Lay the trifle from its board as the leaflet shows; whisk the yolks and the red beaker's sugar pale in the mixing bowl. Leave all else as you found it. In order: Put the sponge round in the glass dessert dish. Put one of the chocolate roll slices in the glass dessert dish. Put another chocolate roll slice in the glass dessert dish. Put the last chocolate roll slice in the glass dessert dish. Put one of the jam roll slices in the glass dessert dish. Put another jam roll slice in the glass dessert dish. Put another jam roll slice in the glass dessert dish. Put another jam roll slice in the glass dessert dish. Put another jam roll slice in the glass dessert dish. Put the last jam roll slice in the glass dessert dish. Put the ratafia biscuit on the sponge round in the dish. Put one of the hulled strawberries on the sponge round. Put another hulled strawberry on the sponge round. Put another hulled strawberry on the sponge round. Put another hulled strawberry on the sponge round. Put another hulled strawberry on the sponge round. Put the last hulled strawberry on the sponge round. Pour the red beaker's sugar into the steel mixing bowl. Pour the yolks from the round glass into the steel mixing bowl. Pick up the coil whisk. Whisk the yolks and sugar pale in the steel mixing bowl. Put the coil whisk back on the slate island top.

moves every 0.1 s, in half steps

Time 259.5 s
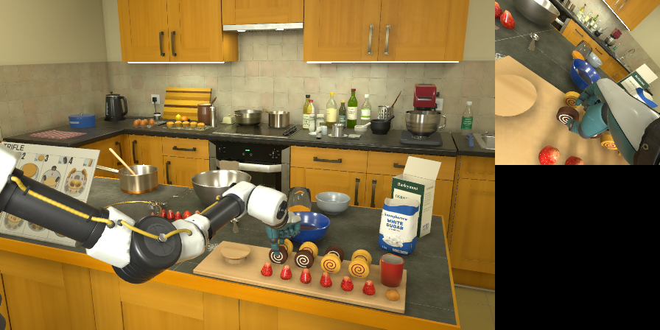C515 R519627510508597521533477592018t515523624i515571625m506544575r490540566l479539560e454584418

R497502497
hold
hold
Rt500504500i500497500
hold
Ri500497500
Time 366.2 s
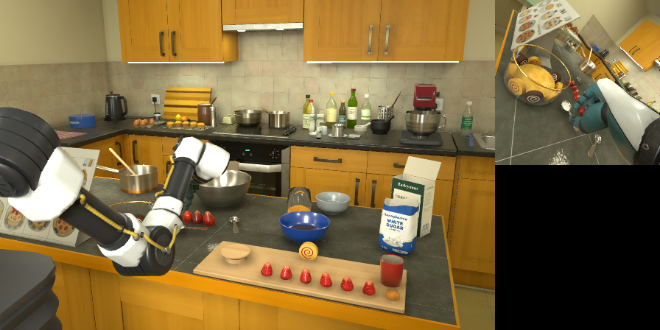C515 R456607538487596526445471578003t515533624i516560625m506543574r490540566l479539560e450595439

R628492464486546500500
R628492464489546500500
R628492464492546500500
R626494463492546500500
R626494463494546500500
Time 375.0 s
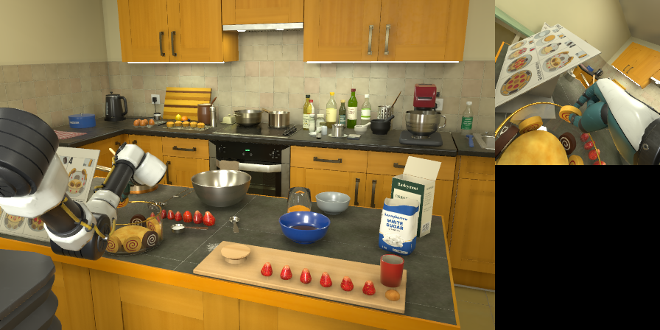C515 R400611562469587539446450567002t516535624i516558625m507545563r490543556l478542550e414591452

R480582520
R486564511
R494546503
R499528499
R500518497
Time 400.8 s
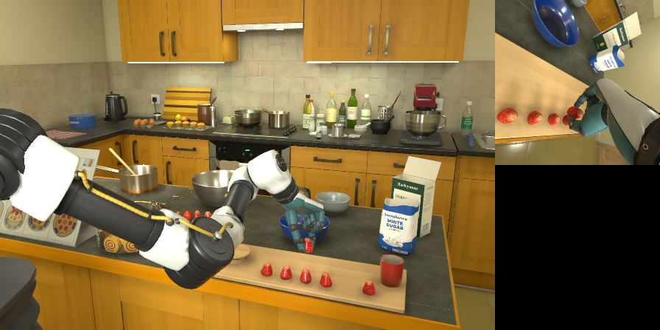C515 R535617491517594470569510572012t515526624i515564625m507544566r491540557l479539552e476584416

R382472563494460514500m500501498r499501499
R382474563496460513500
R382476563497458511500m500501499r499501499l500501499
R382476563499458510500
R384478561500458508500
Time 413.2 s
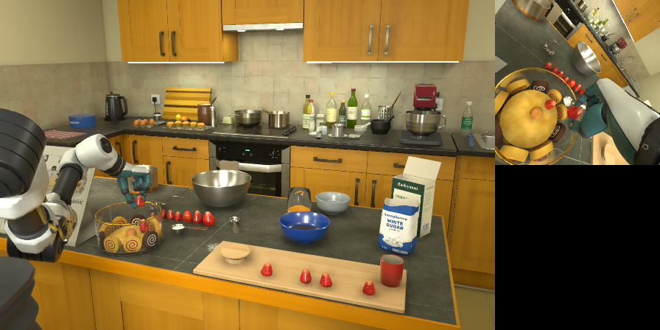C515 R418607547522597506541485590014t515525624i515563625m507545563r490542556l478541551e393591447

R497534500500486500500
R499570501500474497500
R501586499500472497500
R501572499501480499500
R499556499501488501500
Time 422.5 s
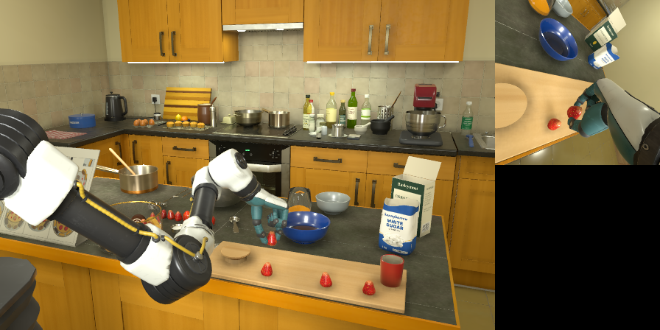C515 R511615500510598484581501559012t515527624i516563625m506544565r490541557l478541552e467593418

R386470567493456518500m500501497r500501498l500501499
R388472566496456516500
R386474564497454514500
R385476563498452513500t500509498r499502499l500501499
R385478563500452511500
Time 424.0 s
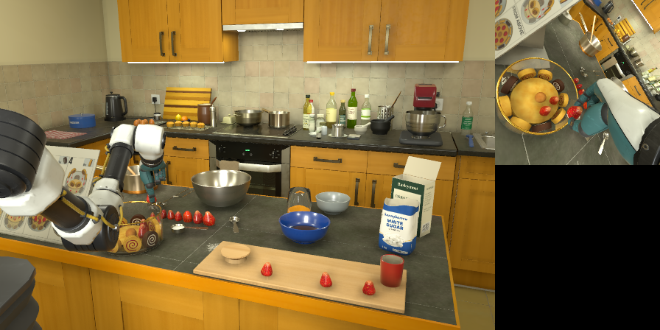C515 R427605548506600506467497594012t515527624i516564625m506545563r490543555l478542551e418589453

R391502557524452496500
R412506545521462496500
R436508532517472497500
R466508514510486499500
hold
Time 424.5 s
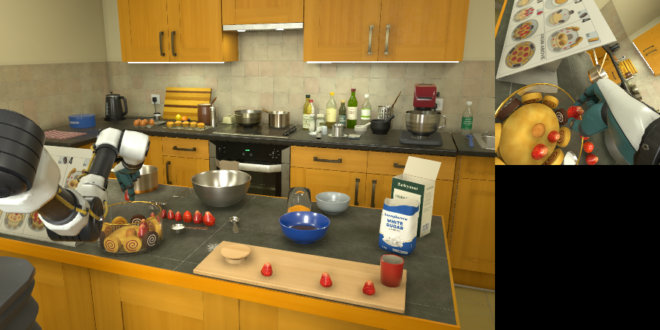C515 R407607560505597523440485579012t515527624i516564625m506545563r490543555l478542551e410585456

hold
hold
R499496499
R497516503
R497552508
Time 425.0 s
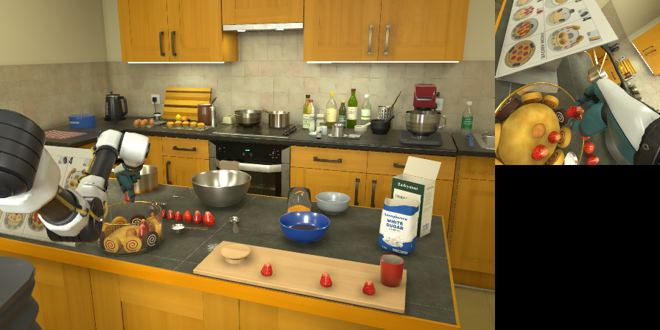C515 R407609560505597523440485579012t515527624i516564625m506545563r490543555l478542551e409585456

R496580510
R496582510
R496566507
R497548503t502509498
R499532499
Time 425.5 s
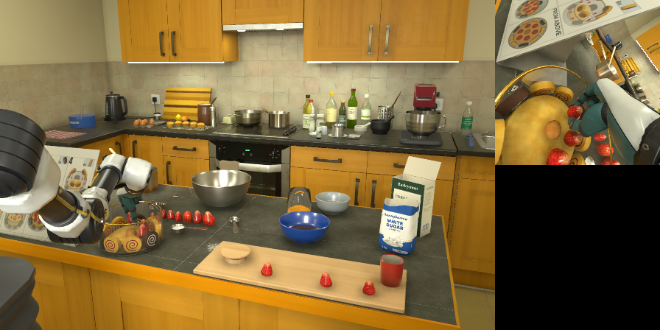C515 R406627563505597523440485579012t515527624i516564625m506545563r490543555l478542551e410586456

R499522496
R497512497
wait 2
R497496497
hold
Rt500506499i500494499
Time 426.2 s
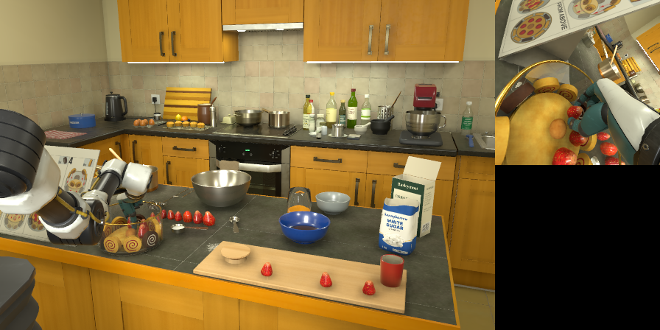C515 R406630562505597523440485579012t516527624i516564625m506545563r490543555l478542551e410586455

Rt500502500i500498500
Rt500499500i500501500
R499496499t500497500i500503500
Rt500496500i500504500
hold
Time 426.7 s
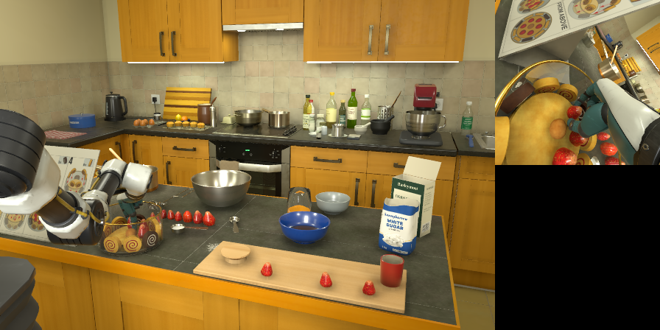C515 R406630562505597523440485579017t515524624i515567626m506545563r490543555l478542551e410586455

Rt500499500i500504500m500499504r500499502l500499501
Rm500498507r500498506l501498505
Rm500499508r500499504l501497505
Rm500500506r501497504l501498505
Rm500500505r501498504l500500503
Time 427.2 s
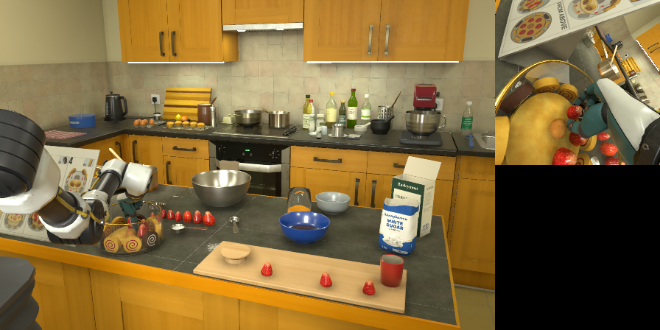C515 R406630562505597523440485579019t515523624i515571626m506543570r490541560l478539555e410586455

Rm500500502l500500503
R497492497m500500502r500500502
R497470497r500500502
R500442494l501500501
R519414482497504500500
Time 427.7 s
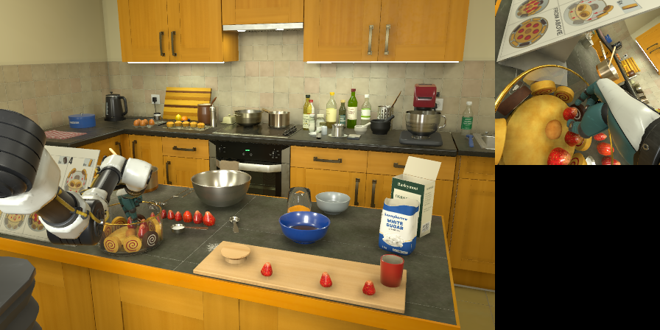C515 R406627562505597523440484579019t515523624i515571626m506543574r491539565l478539559e410586455

R541404465493510501500r499501501
R575428448489522503500
R602462439484530504500
R618488435482536504500
R624492435482538504500
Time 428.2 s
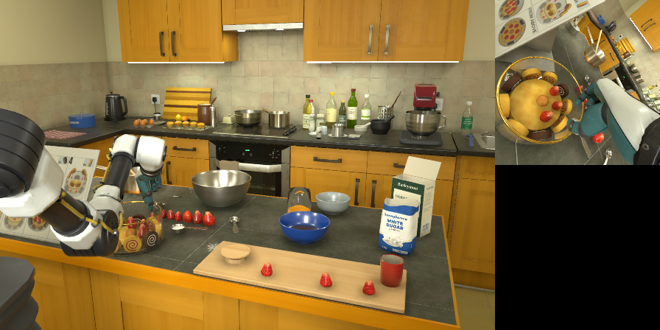C515 R427611550506599513457491590019t515523624i515571626m506543574r490540566l479539559e420592451

R621494435482536504500
R621494435483536503500
R618494435484536501500
R619492433487538501500
R619492433489538500500
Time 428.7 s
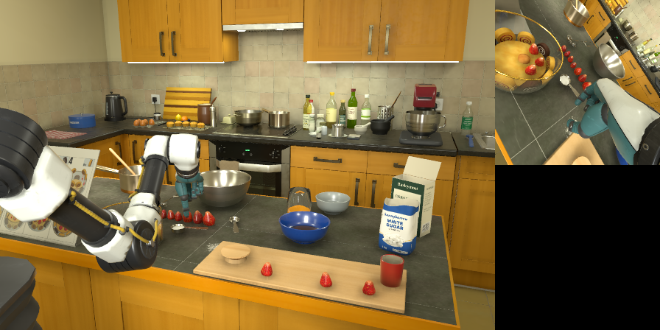C515 R458610534505600497488503599019t515523624i515571626m506543574r490540566l479539559e441594442

R619494433489538500500
R621494435490538499500
R621492435492536497500
R619492433492536497500
R618492435494536497500
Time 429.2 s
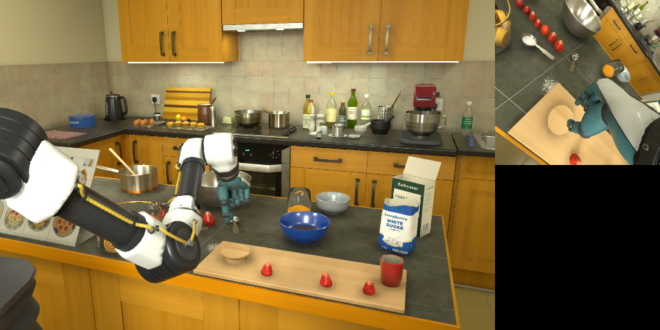C515 R489609517503599488521511597019t515523624i515571626m506543574r490540566l479539559e463590429

R619492433496536496500
R621492432496536493500
R618492432496536493500
R617494433499536493500
R617494433500534492500
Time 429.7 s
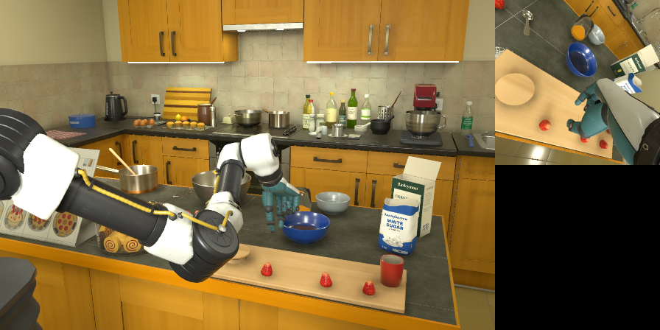C515 R520609500503599484551513585019t515523624i515571626m506543574r490540566l479539559e481580414

R618492432500534492500
R618492432501534490500
R619492433503534489500
R617492433504532487500
R611492436504530487500
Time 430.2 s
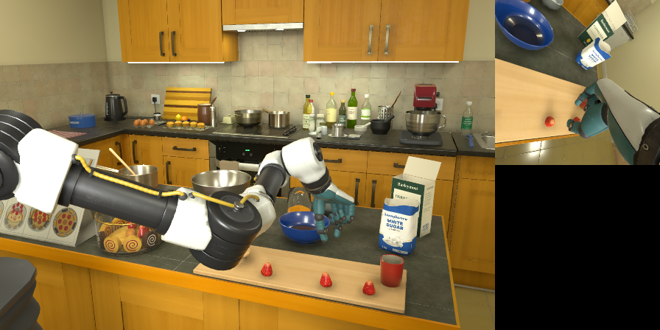C515 R548608486505599484573507568019t515523624i515571626m506543574r490540566l479539559e490569405

R591494447503524489500
R567496460503518492500
R533496479503510494500
R509496492
hold
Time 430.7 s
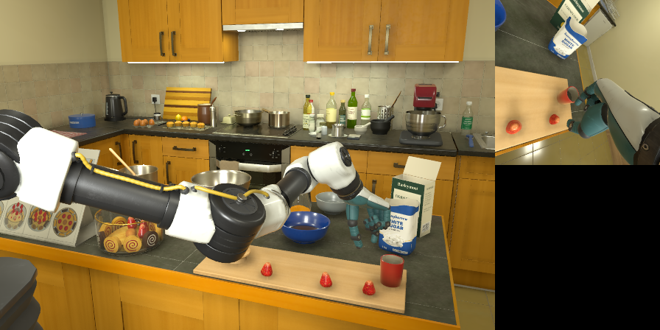C515 R567607476509599486583500556019t515523624i515571626m506543574r490540566l479539559e490566406

hold
hold
hold
R493498499
hold
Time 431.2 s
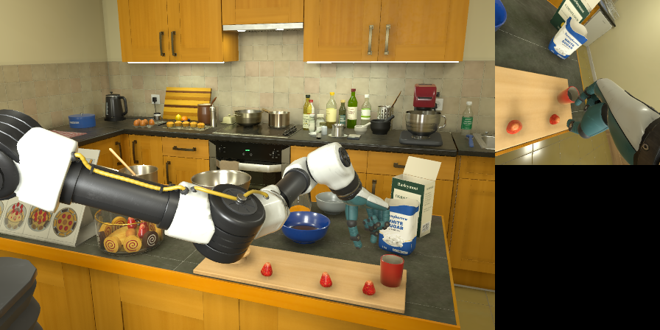C515 R566607476510598486583500556019t515523624i515571626m506543574r490540566l479539559e490566406

hold
hold
R499530493t500495500i500505499
R501566490t500494500
R504592487t500495500i500504500
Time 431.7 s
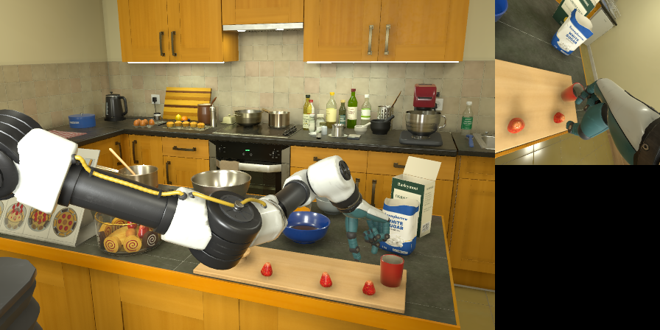C515 R567616475510598486583500556026t515518624i515575625m506543574r490540566l479539559e489569406

R507592487
R503578489
R499558490
R499536490
R499524493
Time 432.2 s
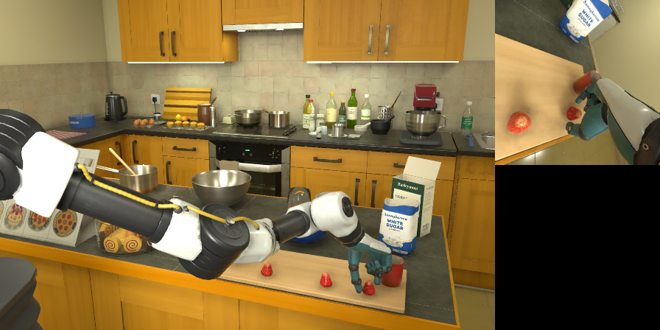C515 R568633473509598486583500556027t515517624i515576626m506543574r490540566l479539559e484577411

R497510497
hold
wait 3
R496494496
R497492494
hold
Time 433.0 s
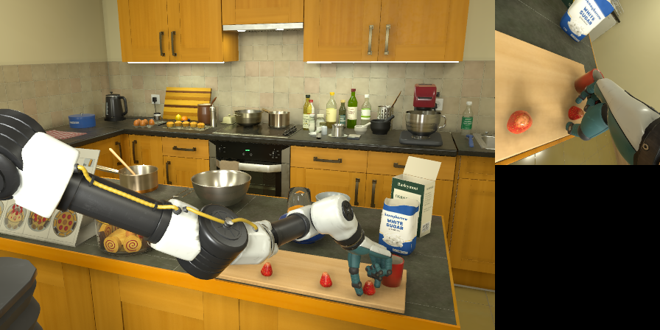C515 R569634472510598486583500556027t515517624i515576626m506543574r490540566l479539559e483577412

hold
hold
Rt500506500i500494500
hold
Rt500506500i500494500
Rt500504500i500494500
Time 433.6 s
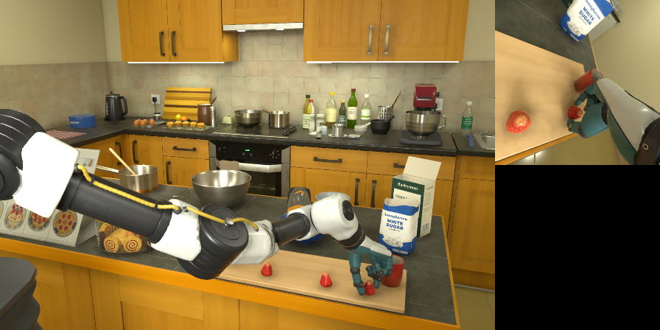C515 R569634472510598486583500556018t515523624i515570626m506543574r490540566l479539559e483577412

Rt500504500i500494500
Rt500504500i500494500
Rt500504500
Rt500503499i500495498
Rt500507498i501491497m500500498r500501498l500500498
Rt500508498i501490497m500500497r500500497
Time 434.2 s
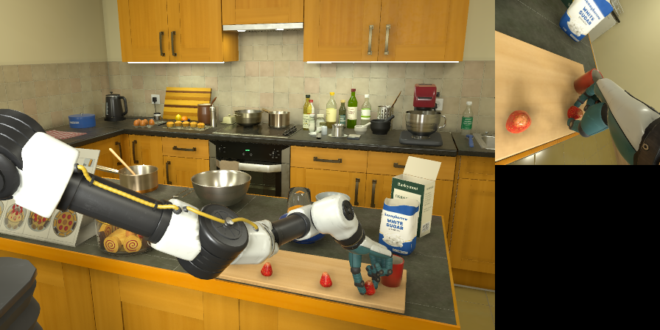C515 R569634472510598486583500556013t515525624i515564625m506543574r490540565l479539559e483577412

R494484500t500509498i501492498m500500497l501500497
R491464503t501509498m500500497r500500497
R477444511497496503500m500500497r500500497l501501498
R452434522494488506500m500500497l500500498
R423440536491478511500m500500497r500500497l500500498
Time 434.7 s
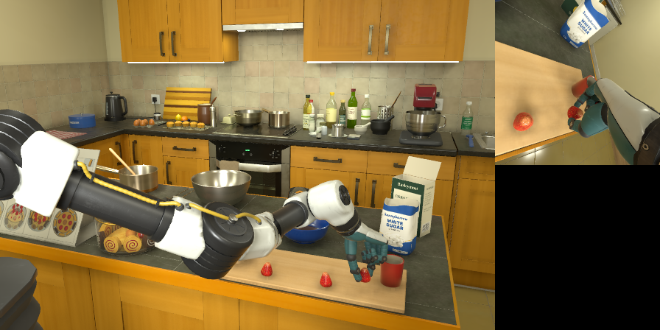C515 R565626475509598484581502559012t515526624i515564625m507543569r490540561l479540555e486574408

R398458547487470515500
R384476553486462520500m500500497r500501497l500501498
R378484556487458521500
R377486554489456520500m500500497r500501498l500501498
R377486554490454518500
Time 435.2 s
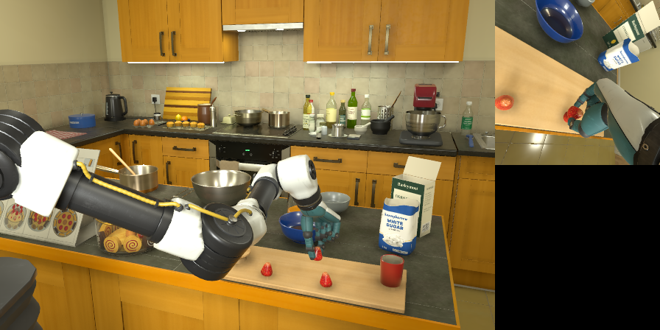C515 R537619487501597475557520580012t515526624i515564625m507544565r490541558l478541553e485576409

R375486556491452517500
R375484556493450518500m500501499r500501499l500501499
R377484554494450517500
R378484553498450516500
R378486553500448514500r499501499
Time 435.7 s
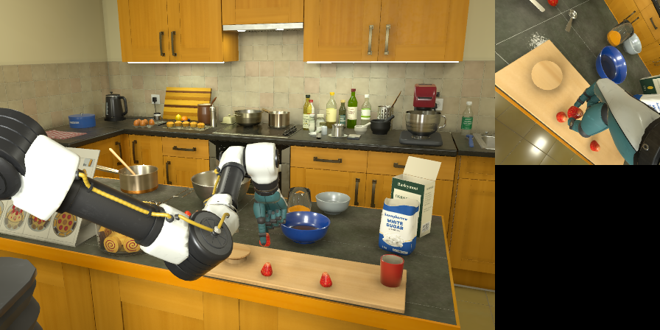C515 R506616501500595470515530594013t515526624i515564625m507544563r490542556l478542551e475583421

R379486551501448513500
R377484551503446511500
R378484550506444509500
R378484550508444509500
R377484548510444510500
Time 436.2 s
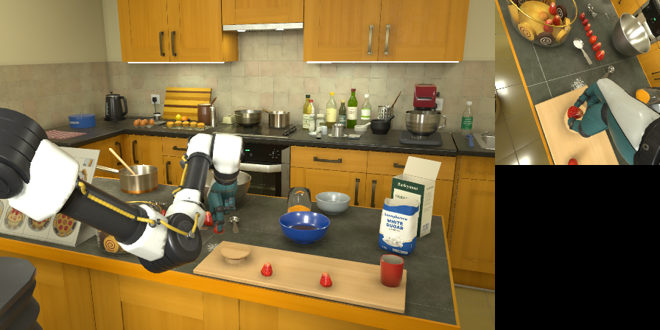C515 R476613514506596474467526591013t515526624i515564625m507545563r489542556l478542551e460589435

R377484548511444509500
R377484548513442507500
R379484548515442507500
R379484548517442506500
R378484547520442506500
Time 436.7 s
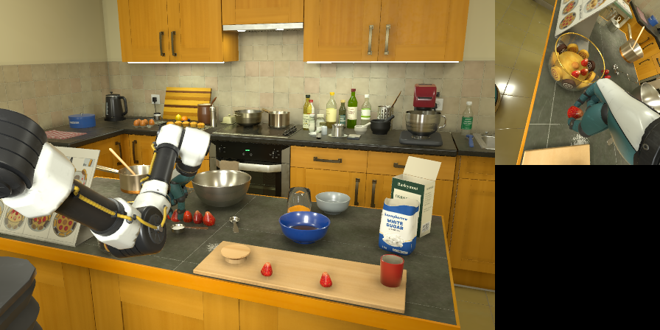C515 R448611526509599488429515569013t515526624i515564625m507545563r489542556l478542551e441588448

R378484547520442506500
R381484547521442504500
R382484546524442504500
R394486540523448503500
R418488530520458503500
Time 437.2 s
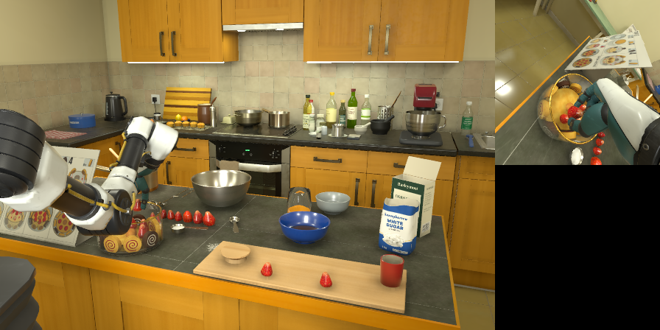C515 R418608539505599510404502526013t515526624i515564625m507545563r489542556l478542551e422581459

R448492518513474502500
R476494507
R493496499501498501500
hold
hold
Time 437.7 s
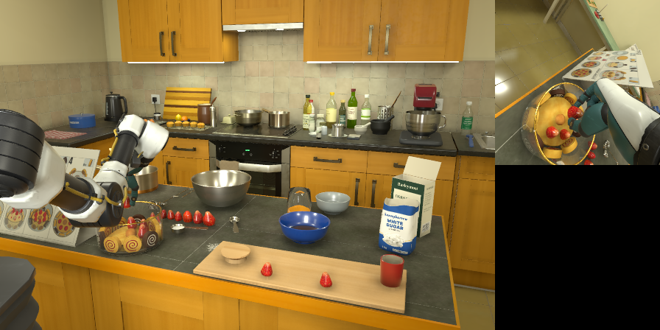C515 R409607543502598518401500511013t515526624i515564625m507545563r489542556l478542551e419579460

hold
hold
R499498499
hold
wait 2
R499534490
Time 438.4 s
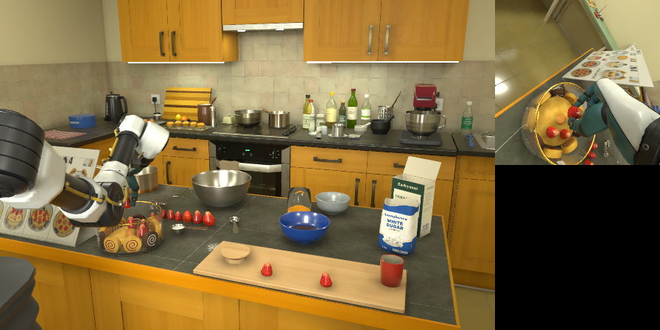C515 R409607543502598517401500511013t515526624i515564625m507545563r489542556l478542551e419579461

R500572483
R500588480
R500574486
R499556490
R497542494
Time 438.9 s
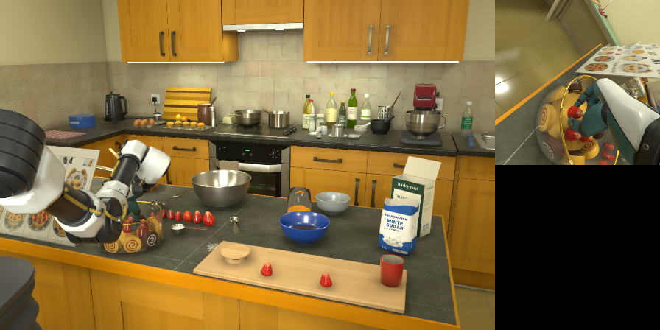C515 R410624540502598517401500511013t515526624i515564625m507545563r489542556l478542551e419586455

R497526497
R497518497
hold
R497500497
hold
hold
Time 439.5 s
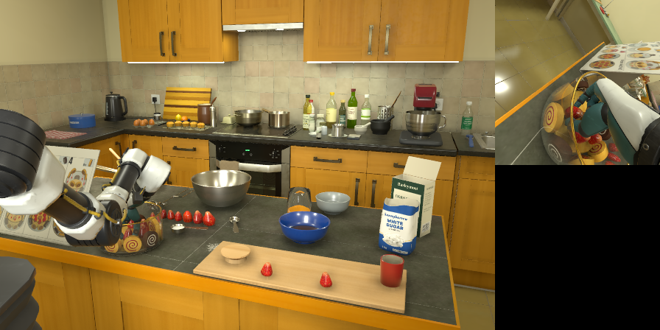C515 R410630540502598517401500511013t515526624i515564625m507545563r489542556l478542551e419587455

hold
Rt501504499i501496499
Rt501500500i500499500
Rt500498500i500502500
Rt500496500i500504500
hold
Rt500499500i500504500m500500501r500500501l500500501
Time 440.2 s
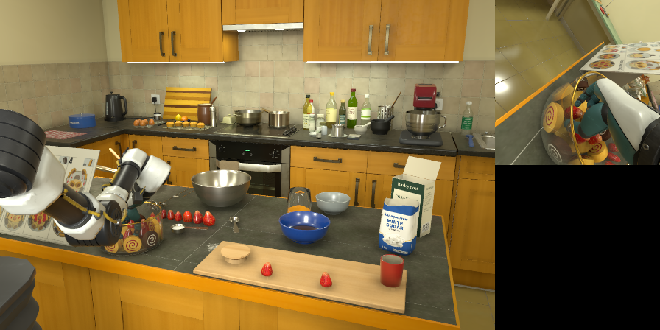C515 R409630540502598517401500511018t515523624i515568625m507545563r489542556l478542551e419587455

Rm500499505r500500503l501498503
Rm500500506r500499504l501497504
Ri500501500m500500506r500498507l500499504
Rm499500506r500500504l500500502
R499484499m499499505r500500504l501500502
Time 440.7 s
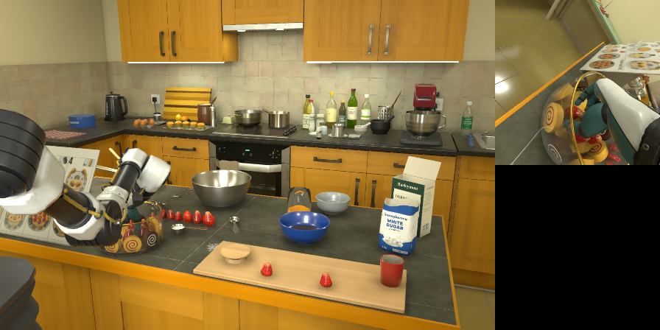C515 R409630540502598517401500511019t515523624i515571625m507544570r490541563l478540556e419587455

R499458499l501500502
R507428499497506497500m500500502r500500502
R523404497492516497500r500500502l500500502
R552414488484532496500
R585444472476552493500r500499501
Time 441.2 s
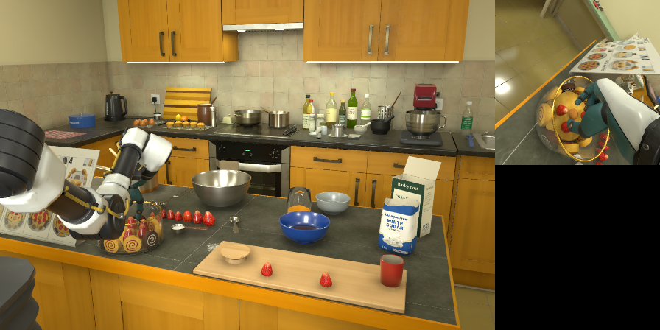C515 R413616540504599514402502518019t515523624i515571625m506543574r490541565l478540558e422584457

R606476460469566491500
R615490454468570490500l501499501
R618494451472572488500
R616494450475572488500
R615492451477574488500
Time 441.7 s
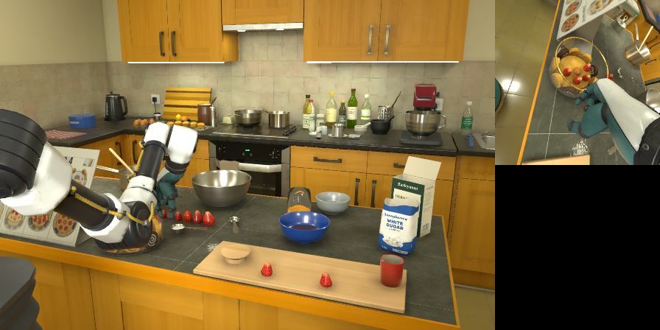C515 R444611527511598481433522571019t515523624i515571625m506543574r490540566l479539560e437587451

R618492451482574487500
R622494450483574486500
R623494449486574486500
R622494447490574484500
R622492447493572482500
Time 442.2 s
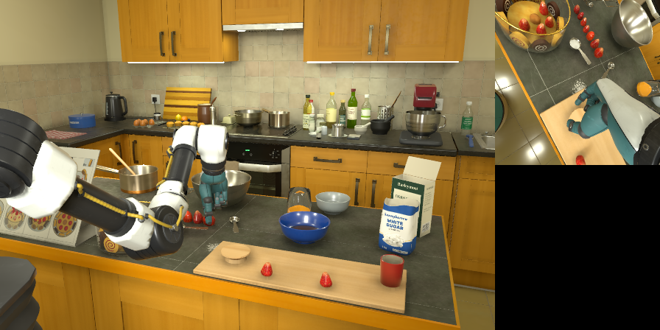C515 R475610515503593463492537592019t515523624i515571625m506543574r490540566l479539560e453587442

R622492444496572482500
R622490444500572480500
R621492443504570479500
R621492446506568477500
R619492444510566476500
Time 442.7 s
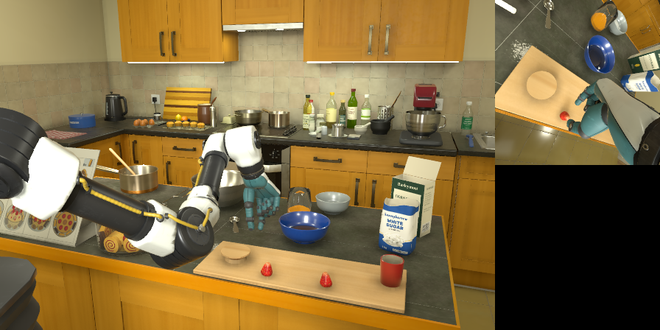C515 R507609501495593464553533578019t515523624i515571625m506543574r490540566l479539560e469584430

R618490443513564473500
R619490442516562473500
R618490443517558472500
R604492449517550475500
R578494460516538479500
